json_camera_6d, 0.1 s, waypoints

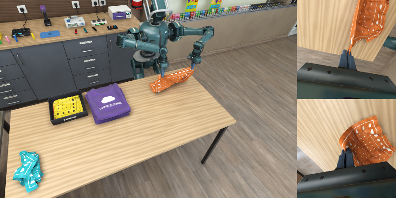R 112 -190 1443, 3 82 58, -17 -56 81, 3. L 375 -267 1539, -5 70 71, -42 -66 62, 2. Base. Camera 1102, 6 -69 -72
{"right": {"position": [0.112, -0.190, 1.443], "rotation": [-0.985, 0.121, -0.125, -0.172, -0.565, 0.807], "gripper": 0.003}, "left": {"position": [0.375, -0.267, 1.539], "rotation": [-0.904, 0.267, -0.333, -0.423, -0.661, 0.620], "gripper": 0.002}, "base": [0.000, 0.000, 0.000]}

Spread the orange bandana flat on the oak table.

{"right": {"position": [0.126, -0.146, 1.444], "rotation": [-0.983, 0.123, -0.135, -0.181, -0.557, 0.810], "gripper": 0.000}, "left": {"position": [0.389, -0.223, 1.540], "rotation": [-0.906, 0.270, -0.326, -0.423, -0.605, 0.675], "gripper": 0.000}, "base": [0.000, 0.000, 0.000]}
